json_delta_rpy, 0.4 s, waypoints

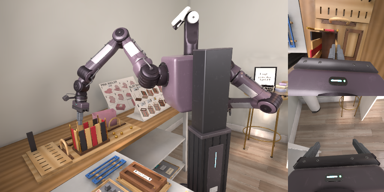R 322 -478 -6, 40 -55 -73, -81 -59 0, 110. L 236 597 155, -11 20 -97, 88 47 0, 5. Base. Camera -721 499 542, 92 -28 -27, -31 -95 -6

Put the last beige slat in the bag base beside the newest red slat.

{"right": {"position": {"x": 0.1, "y": 0.1, "z": 0.0}}, "left": {"position": {"x": 0.8, "y": -1.1, "z": -10.0}, "rotation": {"roll": 0.0, "pitch": 0.1, "yaw": 0.5}, "grip": 0.00}, "base": {"forward": 0.1, "left": 0.0, "turn_left": 0.0}}
